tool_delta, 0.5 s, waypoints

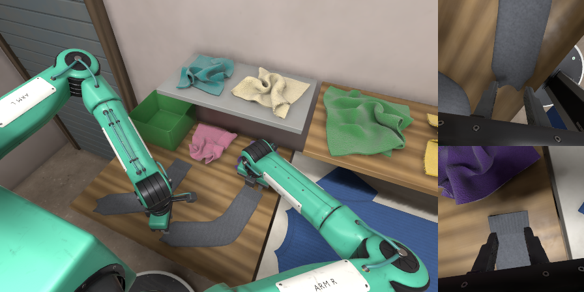R 119 729 448, 7 99 13, 85 1 -52, 39. L -170 723 304, 0 100 0, -2 0 -100, 39. Base. Camera 808, -1 75 66, 100 1 0

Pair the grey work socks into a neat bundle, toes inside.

R490495566 L497502569499500500500 B500500500
